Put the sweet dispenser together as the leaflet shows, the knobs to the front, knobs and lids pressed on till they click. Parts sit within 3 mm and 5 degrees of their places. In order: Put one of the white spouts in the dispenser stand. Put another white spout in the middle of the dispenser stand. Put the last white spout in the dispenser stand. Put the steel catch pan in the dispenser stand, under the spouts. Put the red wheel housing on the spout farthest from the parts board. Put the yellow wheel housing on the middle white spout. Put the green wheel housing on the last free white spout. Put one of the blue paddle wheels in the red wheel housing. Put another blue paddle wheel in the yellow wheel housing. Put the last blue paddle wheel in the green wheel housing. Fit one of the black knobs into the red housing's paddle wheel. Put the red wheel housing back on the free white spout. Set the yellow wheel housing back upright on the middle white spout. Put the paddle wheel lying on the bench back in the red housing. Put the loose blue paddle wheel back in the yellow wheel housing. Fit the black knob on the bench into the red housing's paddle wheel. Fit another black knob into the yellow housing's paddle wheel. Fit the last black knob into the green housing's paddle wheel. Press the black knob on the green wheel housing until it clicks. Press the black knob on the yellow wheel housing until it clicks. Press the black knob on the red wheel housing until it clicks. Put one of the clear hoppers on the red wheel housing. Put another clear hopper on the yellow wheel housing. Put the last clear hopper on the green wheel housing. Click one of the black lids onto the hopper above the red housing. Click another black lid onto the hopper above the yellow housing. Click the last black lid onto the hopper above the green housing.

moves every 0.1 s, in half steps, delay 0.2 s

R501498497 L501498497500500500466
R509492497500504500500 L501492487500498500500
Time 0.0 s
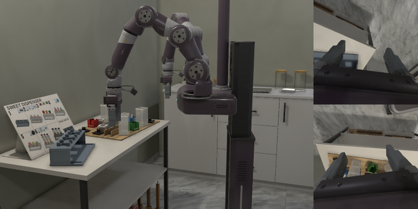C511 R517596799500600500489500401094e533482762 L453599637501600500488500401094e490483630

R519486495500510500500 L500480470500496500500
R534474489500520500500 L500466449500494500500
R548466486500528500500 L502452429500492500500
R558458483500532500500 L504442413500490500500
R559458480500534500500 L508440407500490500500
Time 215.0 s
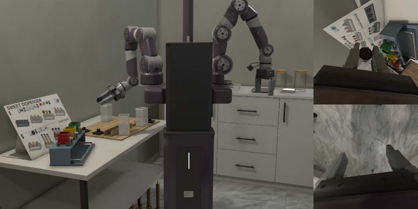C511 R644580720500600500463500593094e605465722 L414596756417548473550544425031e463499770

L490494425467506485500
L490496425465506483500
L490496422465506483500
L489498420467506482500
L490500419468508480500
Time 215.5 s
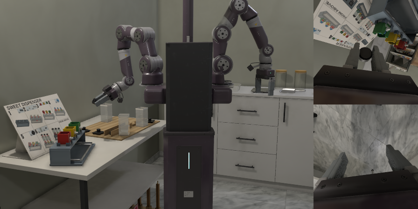C511 R644580720500600500463500593094e605465722 L411595736422550462548510413031e452498760

L490502416468508478500
L490502413468508478500
L489504412470508479500
L491508408471508478500
L491510405473510476500
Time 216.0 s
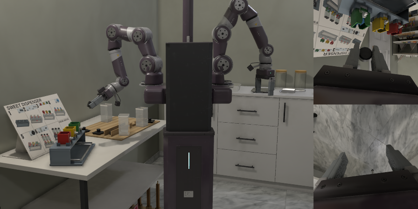C511 R644580720500600500463500593094e605465722 L408596714428552454540476411031e441497742

L491514399471510475500
L491520396473510474500
L491526394475510474500
L491534394477510475500
L494546399480510475500
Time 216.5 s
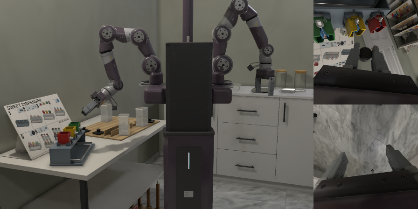C511 R644580720500600500463500593094e605465722 L406600688436556447522447418031e436500715

L498558407481508477500
L500570421484508480500
L502580438486508483500
L504572463492506488500
L505556485496502493500
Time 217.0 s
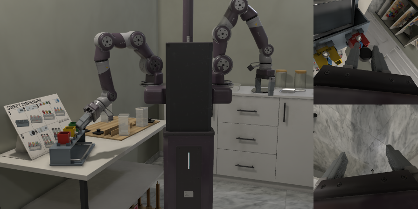C511 R644580720500600500463500593094e605465722 L405615663443559443503432427031e435515694

L503530497
hold
L500500503500500500500
hold
hold
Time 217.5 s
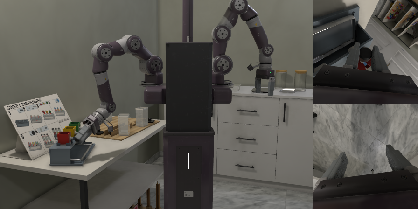C511 R644580720500600500463500593094e605465722 L405625660445560442498430429031e433522691

L501498501
L503498503
hold
L501498504
hold
hold
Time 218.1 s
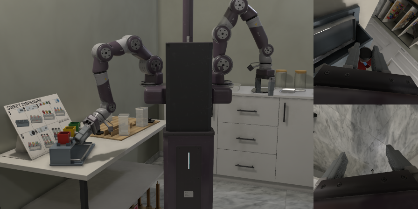C511 R644580720500600500463500593094e605465722 L405626660445560442498430429031e433522692

L501498501
L500498503
L494496505500498500500
L488496505
L487496504
L491498503
hold
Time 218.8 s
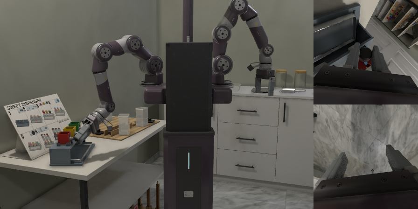C511 R644580720500600500463500593094e605465722 L404625661445560442499430429031e432521693

hold
L501498501
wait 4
L500498503500502497500
L497498503
L496498501
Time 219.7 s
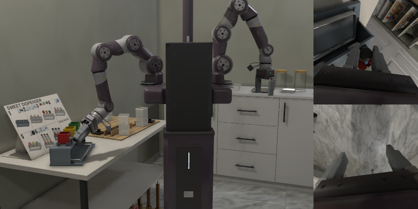C511 R644580720500600500463500593094e605465722 L403625661445560442498430429031e432521693

L494498503
L493498501
L494498503
hold
hold
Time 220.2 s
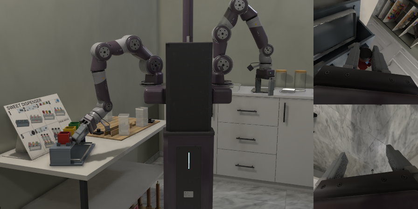C511 R644580720500600500463500593094e605465722 L401625661445561442497430429031e432521694

hold
L490498501
L482498501
L480500502
L483500502
L479500501504502502500
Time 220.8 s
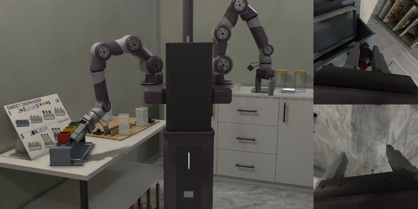C511 R644580720500600500463500593094e605465722 L399625660446561442497430429031e431521695

L476500501508502500500
L476500501511502500500
L479502503510502502500
hold
hold
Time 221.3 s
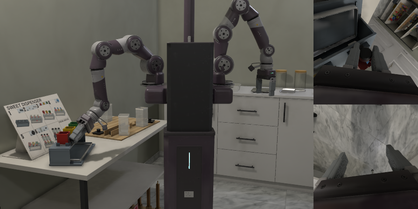C511 R645581720500600500463500593094e605465722 L398625660447565446497434425031e432519694

hold
hold
L494500503
L501498504
L510498505501500501500
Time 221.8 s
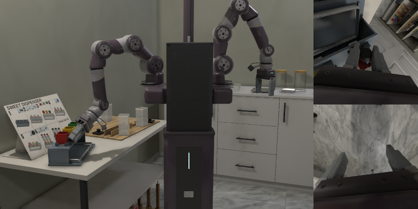C511 R645580720500600500463500593094e605465722 L397625661446565447497435424031e432519694

L514500503
L513498502
L507498502
hold
hold
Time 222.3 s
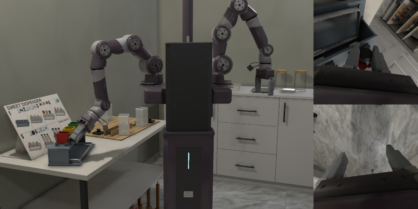C511 R644580720500600500463500593094e605465722 L399625661446565447498436423031e433518693

L507498502
L514498501
L520498501
L520498501
hold
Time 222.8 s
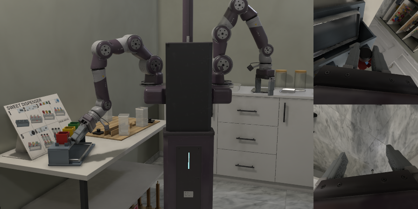C511 R644580720500600500463500593094e605465722 L402625661446565447497436423031e434518692

L504500502
hold
hold
L497498500500502500500
L494498497499504499500
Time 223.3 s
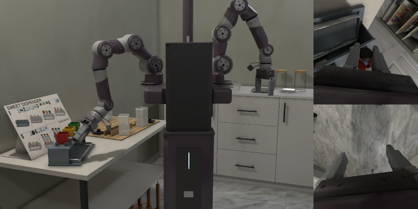C511 R644580720500600500463500593094e605465722 L403626661446565447498436424031e434519691

L492498500
L491498503
L494498503
hold
hold
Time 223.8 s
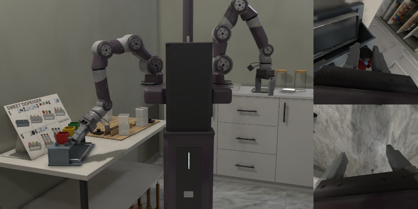C511 R644580720500600500463500593094e605465722 L401626660445565448496435424031e434519691

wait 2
L500498503500502500500
L497498503
L496498501
L494498503
L493498504
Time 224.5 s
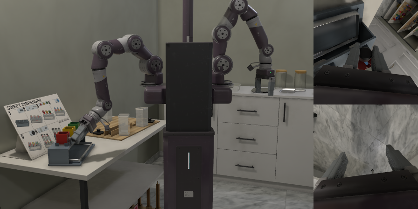C511 R644580720500600500463500593094e605465722 L401625660445565448495435424031e434518691

L494498503
hold
hold
hold
L491498503
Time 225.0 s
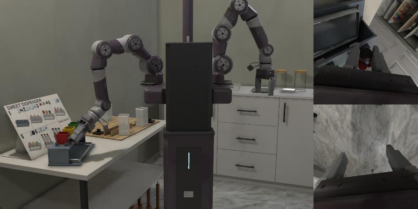C511 R644580720500600500463500593094e605465722 L399626660445565448495435424031e433518692

L483498502
L479498503
L480500502
L477500502506502500500
L474502502508502500500
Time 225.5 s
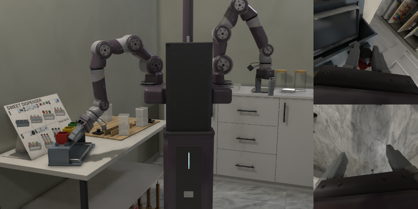C511 R644580720500600500463500593094e605465722 L397625660445565448496435424031e432519693

L474502502510502502500
L477504502510502502500
hold
hold
hold
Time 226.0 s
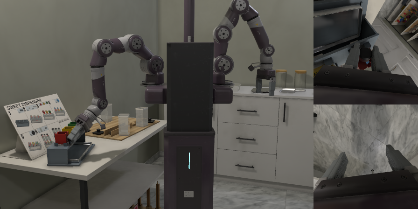C511 R645581720500600500463500593094e605465722 L396625661446570453494442419031e433516692

L491502503
L500500503
L508500503
L514500503
L514500503
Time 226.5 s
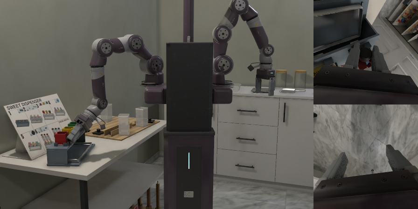C511 R644580720500600500463500593094e605465722 L396625661445569453495442419031e434516691

hold
hold
hold
L507498502
L515498502
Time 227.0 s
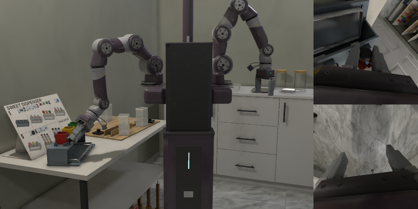C511 R644580720500600500463500593094e605465722 L398626661445569454495442419031e434516691

L520498501
L520498501
L511498500
hold
hold
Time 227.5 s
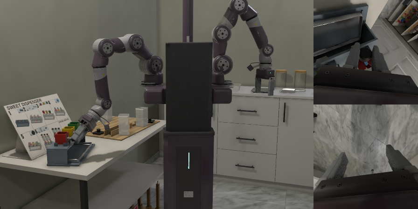C511 R644580720500600500463500593094e605465722 L402626661445570454495442419031e436516689

hold
L497498500500502500500
L496498498
L494498500
L493498501
hold
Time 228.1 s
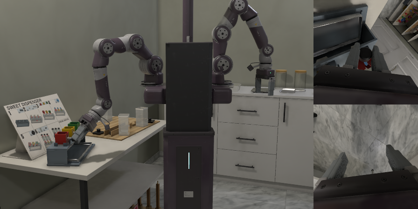C511 R644580720500600500463500593094e605465722 L401626660445570454494442419031e436516689

hold
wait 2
L500498503500502500500
L499500501
L499500501500502503500
L499498501
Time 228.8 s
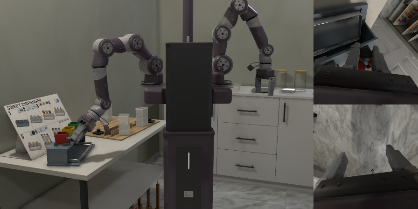C511 R644580720500600500463500593094e605465722 L400626660444570455493442419031e436516689

L496498501
L491498503
L493498504
hold
L499498501
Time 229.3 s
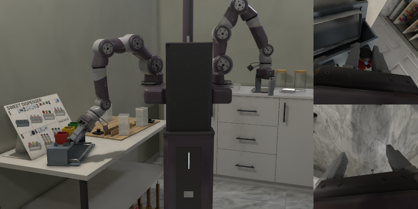C511 R644580720500600500463500593094e605465722 L398626660443569455493442419031e435517689

hold
hold
L491498503
L483498502
L479500503
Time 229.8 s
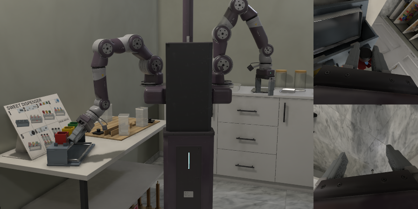C511 R644580720500600500463500593094e605465722 L398626660443569455493442419031e435517689

L479500503
L474500502504502499500
L472502502508502500500
L473502500510502502500
L481502504510502502500
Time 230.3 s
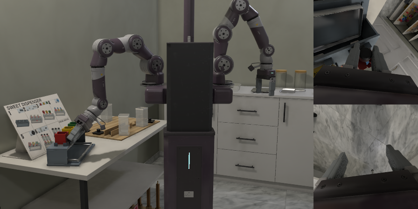C511 R645581720500600500463500593094e606465722 L395626660445571456493444418031e434516690

hold
L491500505503500500500
hold
hold
L497498506
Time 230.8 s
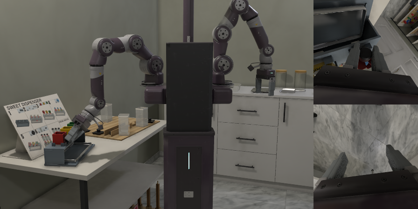C511 R645580720500600500463500593094e605465722 L393626660445573460493448415031e434515690

L503498506
L510498507
L515498508
L514498503
hold
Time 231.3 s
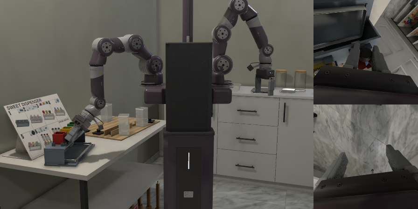C511 R644580720500600500463500593094e605465722 L394626661444573460493448415031e435515689

hold
hold
hold
L507498502
L514498501
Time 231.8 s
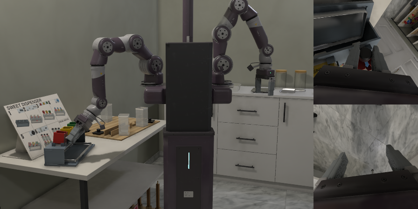C511 R644580720500600500463500593094e605465722 L396626661444573461493449415031e436515689

L518498499
L517498501
hold
L503498500
hold
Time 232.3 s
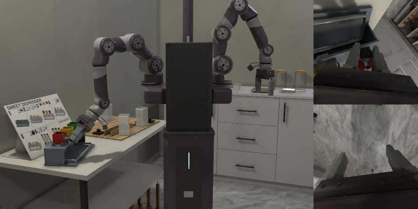C511 R644580720500600500463500593094e605465722 L399626660444573461493449414031e437515687

hold
L500498500500502500500
L499498499500504500500
L499498499500506500500
L496498498
L494496500500502500500
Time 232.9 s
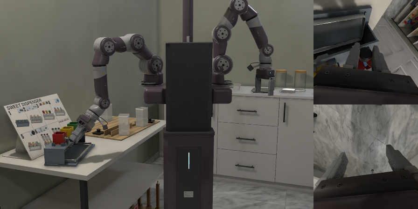C511 R644580720500600500463500593094e605465722 L399626660443573462491449415031e438515686

L491496503
hold
hold
hold
L501500501500502500500
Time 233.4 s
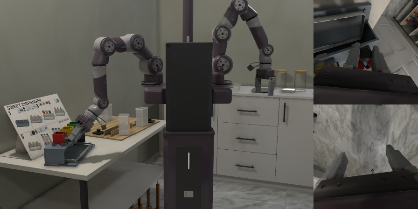C511 R644580720500600500463500593094e605465722 L397626660443573463490449415031e437514686

L500500503
L496498504
L494498503
L494498503
L494498503
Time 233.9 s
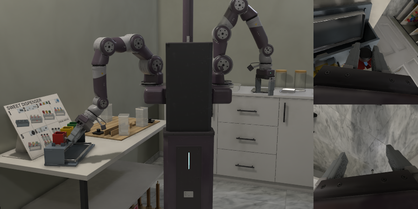C511 R644580720500600500463500593094e605465722 L396626660443573463489449415031e437515687

hold
L499498501
hold
hold
L491498503
L481498504
